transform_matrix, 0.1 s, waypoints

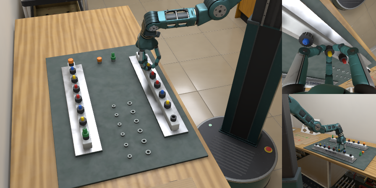R 384 -409 940, 9 15 -98, 52 83 18, 23, tips 0 -19 152, 17 10 152, -17 10 152. Base. Camera 1406 199 1804, -64 -40 -66, -54 84 0
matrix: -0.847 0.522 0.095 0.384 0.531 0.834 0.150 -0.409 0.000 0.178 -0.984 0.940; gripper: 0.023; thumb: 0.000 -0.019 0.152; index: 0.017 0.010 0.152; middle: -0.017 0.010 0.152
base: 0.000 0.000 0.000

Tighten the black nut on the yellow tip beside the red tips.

matrix: -0.650 0.748 0.135 0.385 0.760 0.639 0.116 -0.409 0.000 0.178 -0.984 0.941; gripper: 0.008; thumb: 0.000 -0.005 0.146; index: 0.000 0.000 0.142; middle: 0.000 0.000 0.143
